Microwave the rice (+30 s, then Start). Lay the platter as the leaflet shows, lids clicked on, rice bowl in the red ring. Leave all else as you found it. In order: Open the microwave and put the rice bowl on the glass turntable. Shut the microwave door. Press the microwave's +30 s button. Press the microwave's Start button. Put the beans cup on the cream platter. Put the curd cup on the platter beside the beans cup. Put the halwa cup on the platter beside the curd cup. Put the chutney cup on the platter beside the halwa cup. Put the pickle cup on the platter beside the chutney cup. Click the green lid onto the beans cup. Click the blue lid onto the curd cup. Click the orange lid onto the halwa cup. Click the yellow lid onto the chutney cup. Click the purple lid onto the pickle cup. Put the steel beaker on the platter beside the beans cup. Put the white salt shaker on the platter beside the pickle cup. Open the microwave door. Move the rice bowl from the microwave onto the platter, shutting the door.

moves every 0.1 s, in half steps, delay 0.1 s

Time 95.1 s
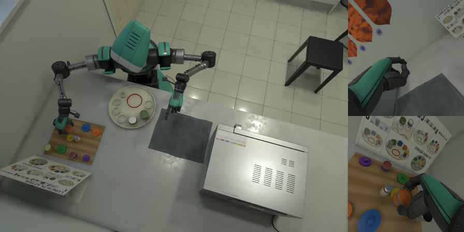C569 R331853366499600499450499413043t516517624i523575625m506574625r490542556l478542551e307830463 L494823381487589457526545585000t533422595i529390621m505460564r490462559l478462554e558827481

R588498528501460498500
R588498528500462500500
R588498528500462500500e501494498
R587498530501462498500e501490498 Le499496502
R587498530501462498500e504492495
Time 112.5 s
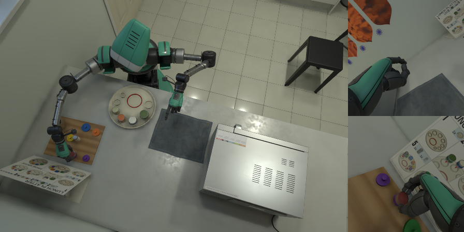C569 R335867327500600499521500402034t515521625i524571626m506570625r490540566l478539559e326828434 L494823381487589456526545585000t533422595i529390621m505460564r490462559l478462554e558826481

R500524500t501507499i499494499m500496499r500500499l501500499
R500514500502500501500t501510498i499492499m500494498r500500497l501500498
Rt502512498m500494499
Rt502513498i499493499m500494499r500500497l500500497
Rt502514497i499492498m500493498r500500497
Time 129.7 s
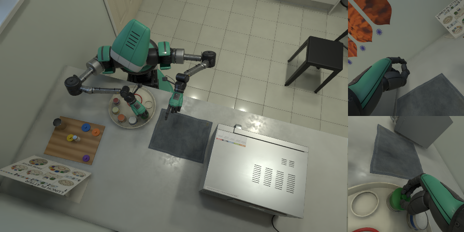C569 R446865400503600500570497429013t515533623i524561625m506560625r490543556l478541551e341818425 L494823381487589456526545585000t533422595i529390621m505460564r490462559l478462554e558826481

R449454488499494502500i500514500m500513500r500499505l501498505
R409476481499490502500i500509500r500499504e426512550
R387494477500488500500r500499506
R385498476500488500500r500499505l500500502
R387500477501488503500r500499505
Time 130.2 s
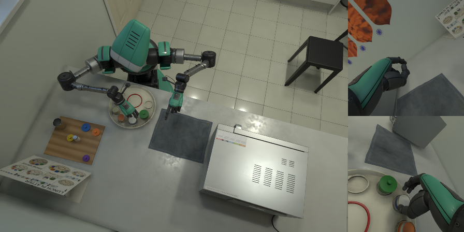C569 R427857395503600499575497434040t515520624i524574625m506574625r490541562l479539556e327820435 L494823381487589456526545585000t533422595i529390621m505460564r490462559l478462554e558826481

R387500477500486504500r500500502l500500502
R387500477501486503500r500500501l500500502
R385502476501488503500e461518560
R385502476501488503500r500500501l500500502
R387500477499486502500
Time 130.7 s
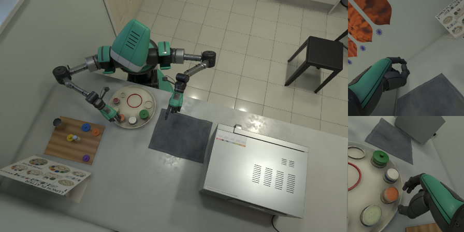C569 R398857389502600500582499443040t515519624i524574625m506575625r490540566l478539559e313828451 L494823381487589456526545585000t533422595i529390621m505460564r490462559l478462554e558826481

R387502477499486502500
R387500477499488504500
R387500477500488504500
R387500477501488503500
R387502477501488503500
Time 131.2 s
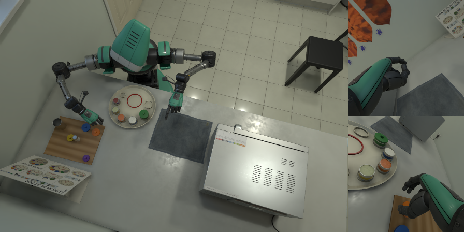C569 R369857382501600500589499454040t515519624i524574625m506575625r490540566l478539560e308832462 L494823381487589456526545585000t533422595i529390621m505460564r490462559l478462554e558826481

R392502479501488503500
R412504483499490502500
R438506488499492502500
R468504494
R490502498
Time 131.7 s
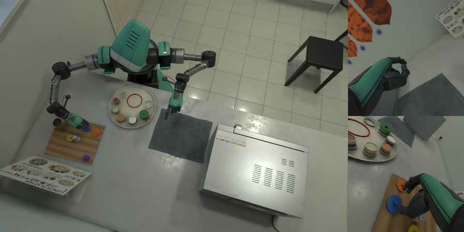C569 R347858377500600500592499462040t515519624i524574625m506575625r490540566l478539560e307833463 L494823381487589456526545585000t533422595i529390621m505460564r490462559l478462554e558826481

hold
R500500500
R500502500t500503500i500498500m500498500
R500514500t500505500i500496500m500496500
R501530498i500496500m500496500
R499542497t500504500i500496500m500496500
